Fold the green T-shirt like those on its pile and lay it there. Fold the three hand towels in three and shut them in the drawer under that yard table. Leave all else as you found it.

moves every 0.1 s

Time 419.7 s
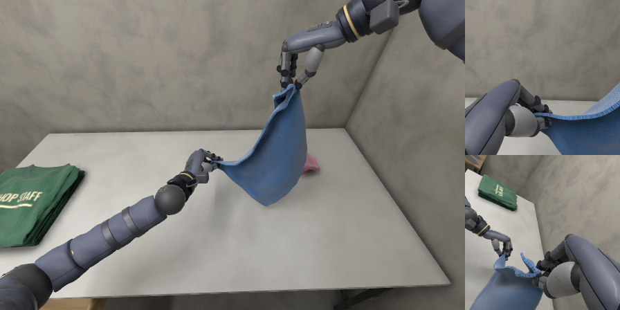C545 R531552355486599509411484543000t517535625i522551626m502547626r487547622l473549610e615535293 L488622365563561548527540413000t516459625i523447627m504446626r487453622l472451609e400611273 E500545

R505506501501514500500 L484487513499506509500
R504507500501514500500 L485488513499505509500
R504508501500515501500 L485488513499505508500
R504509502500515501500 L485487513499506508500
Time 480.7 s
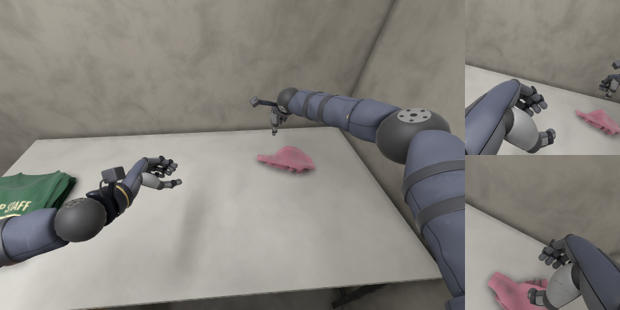C545 R540622414501600506511493599050t515515624i521580625m504580625r487580622l473582609e574554317 L462603336573554541543509410035t515478624i521428625m504427625r488427622l472425610e368574256 E500545

R486492508499501500500 L507496502499492488500
R488494506499501500500 L506497502500493490500
R492495505 L505498501500495493500
R495497503 L503498501500497496500
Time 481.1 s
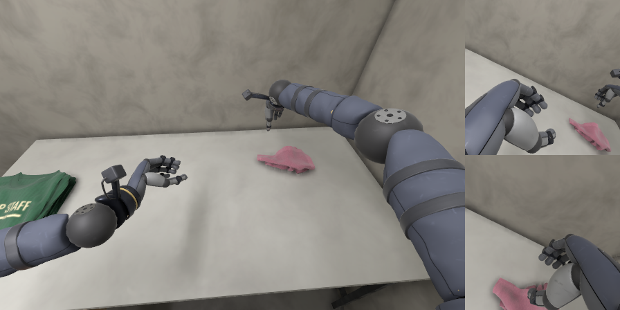C545 R535619416501600505512495599050t515515624i521580625m504580625r487580622l473582609e566555318 L465601337576543548553501415035t515478624i521428625m504427625r488427622l472425610e370580258 E500545

L501499500
hold
R500499500
hold
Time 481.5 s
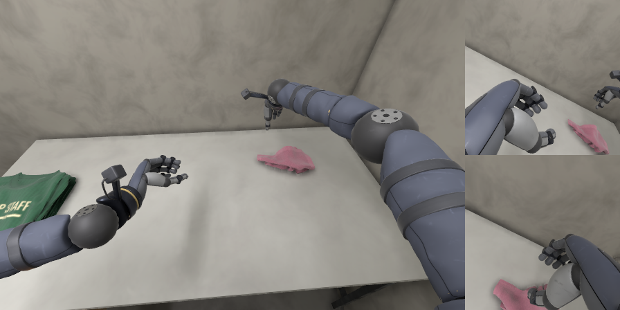C545 R535618417501600505512495599050t515515624i521580625m504580625r487580622l473582609e565556318 L465601337576542549554500416035t515478624i521428625m504427625r488427622l472425610e370580258 E500545

hold
hold
R500503500 L500503500
R500509500e498506500 L500508500e500507501
R500515500e498513500 L501515500e500514501
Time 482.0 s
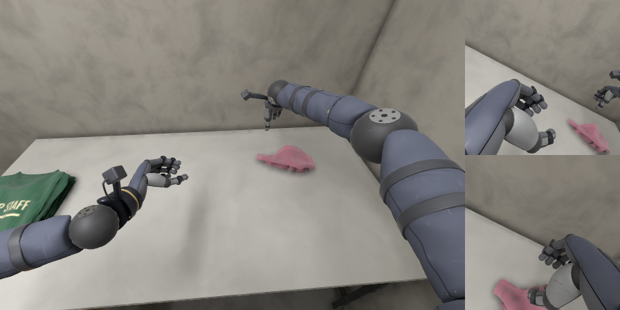C545 R535619417501600505512495599050t515515624i521580625m504580625r487580622l473582609e565554318 L465601337576542549554500416035t515478624i521428625m504427625r488427622l472425610e370579258 E500545

R500519500e499518500 L500520500e500518500
R501524500e498522500 L500524500e500521499
R500523500e499522500 L500523500e500521500
R500521500e499521500 L500520500e500521500
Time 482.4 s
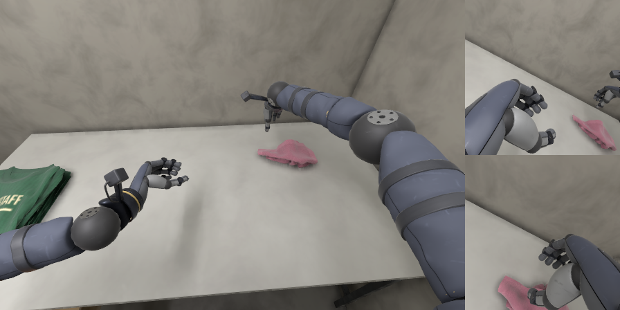C545 R535620417501600505512495599050t515515624i521580625m504580625r487580622l473582609e565555318 L465603337576542549554500416035t515478624i521428625m504427625r488427622l472425610e370580258 E500545

R500519500e499520500 L500519500e500520500
R500518500e500519500 L500519500e500519500
R500518500e500519500 L500519500e500519500
R500520500e500520500 L500520500e500520500
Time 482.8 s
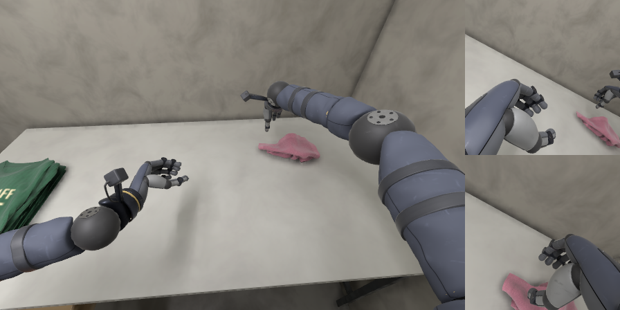C545 R535620417501600505512495599050t515515624i521580625m504580625r487580622l473582609e565555318 L465603337576542549554500416035t515478624i521428625m504427625r488427622l472425610e370580258 E500545

R500521500e499520500 L500520500e500520500
R500519500e500519500 L500519500e500519500
R500517500e500518500 L500518500e500519500
R501518500e500519500 L500518500e500519500
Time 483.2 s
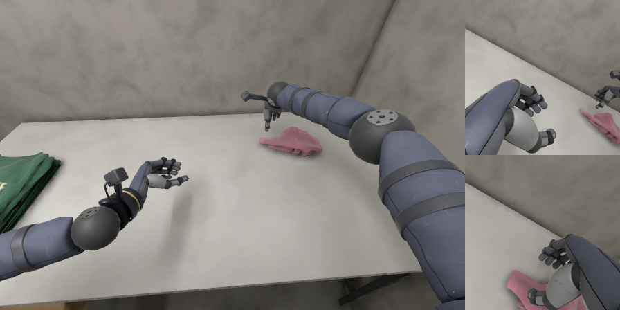C545 R535620417501600505512495599050t515515624i521580625m504580625r487580622l473582609e565555318 L465603337576542549554500416035t515478624i521428625m504427625r488427622l472425610e370580258 E500545

R500519500e500520500 L500519499e500519500
R500519500e500519500 L500519500e500519501
R500521499e500520500 L500520500e500521501
R500519500e500520500 L500520500e500521500
